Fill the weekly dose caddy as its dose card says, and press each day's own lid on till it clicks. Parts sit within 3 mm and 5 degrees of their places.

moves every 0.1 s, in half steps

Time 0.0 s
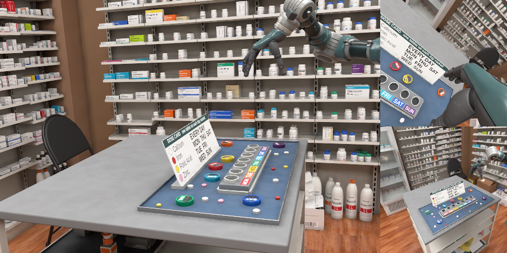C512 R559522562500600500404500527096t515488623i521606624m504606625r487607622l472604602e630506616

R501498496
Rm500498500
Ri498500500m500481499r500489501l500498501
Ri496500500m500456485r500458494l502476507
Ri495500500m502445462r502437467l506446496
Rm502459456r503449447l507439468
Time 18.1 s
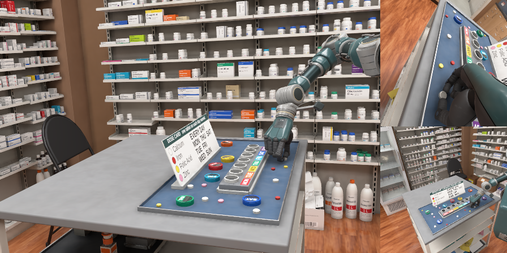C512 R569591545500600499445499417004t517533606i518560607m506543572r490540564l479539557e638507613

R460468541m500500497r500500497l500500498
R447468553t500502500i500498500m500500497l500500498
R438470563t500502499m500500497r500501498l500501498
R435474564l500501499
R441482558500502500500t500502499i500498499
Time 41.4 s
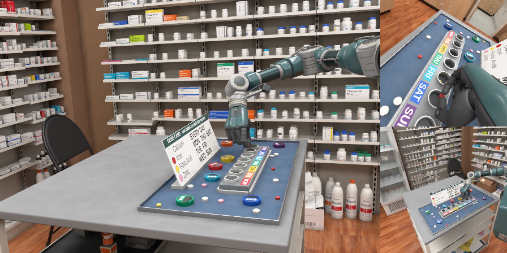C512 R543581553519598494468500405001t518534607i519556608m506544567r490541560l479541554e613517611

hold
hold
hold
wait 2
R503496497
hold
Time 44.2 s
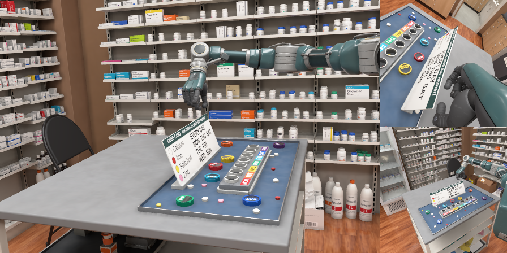C512 R507554585511599494461499408016t517525606i517568607m506544574r491540566l478539560e587514599

R472568531501508496500
R496584511500504494500
R512590496498500493500
R526588486496496492500
R533582480495494490500
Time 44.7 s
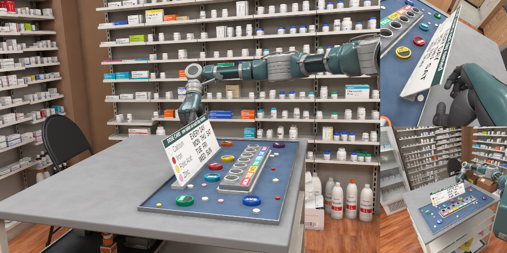C512 R503573589516599493458500409016t517525606i517568607m506544574r491540566l478539560e581522594

R531566479495492490500
R526550481496492492500
R517528487
hold
hold
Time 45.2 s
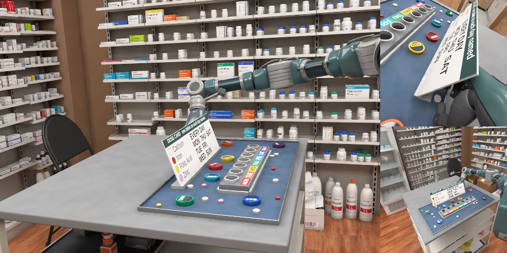C512 R509587586523597491463500407016t517525606i517568607m506544574r491540566l478539560e582527593

hold
R506512496
R510526495
R510532495
R510524497e491506495
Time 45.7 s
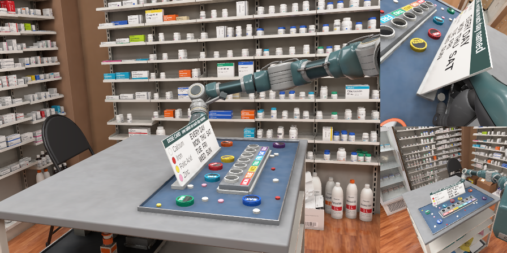C512 R510591585522597491463500407016t517525606i517568607m506544574r491540566l478539560e582529593

R508514496
R505504498
hold
Rt501500501
Rt501502501i500498501
R503500497t501504501i500495501
Ri500495500
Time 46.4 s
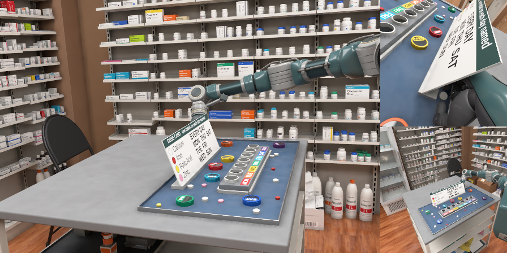C512 R510592585522597491463500407014t517527606i517567608m506544574r491540566l478539560e582529593

R505500498t500504500i500495500
Ri501495500
Rt500503500i501495500
Rt500503500i501495500
Rt500503500i500495500
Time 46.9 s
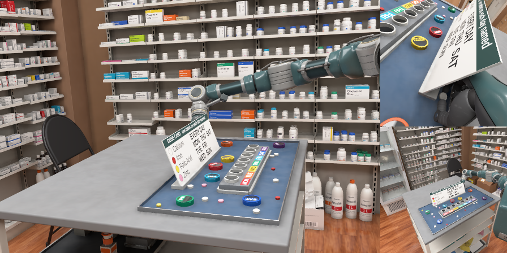C512 R510592585522597491463500407007t517530606i518560608m506544574r491540566l478539560e582528593

Rt500501500i500499500
Rt500501499i500498498m500500499r500500499l501500499
Rt501503498i501497497m500500497r500500497l501500497
R503498497
R496486501502502501500t500503499i500496499m500500497r500500497l500500497
R489470507503506503500m500500497r500500497l500500498
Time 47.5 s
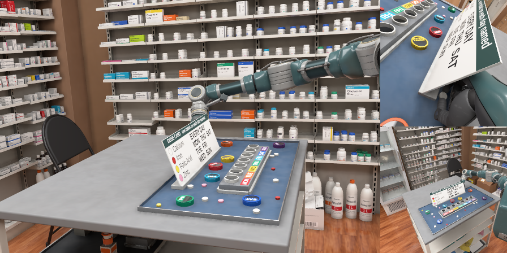C512 R510592585522597491463500407004t518532606i519559607m506544571r491540563l479539557e582528593

R480450514504510508500t499500500i500496499m500500497l500500498
R477434517503510510500m500500497r499501498l500501498
R473422516503510510500t500501499m500500499l500501499
R474416512504510508500
R479412505504508506500
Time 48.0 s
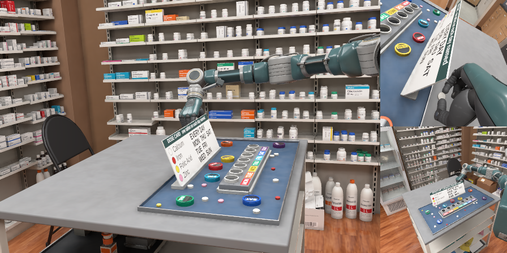C512 R503575590515599492455499411004t518532607i518558608m506544568r490541560l479540554e582522594

R489410496504506506500
R500410483504504506500e516464514
R513416470
R531436454501498503500
R546460442
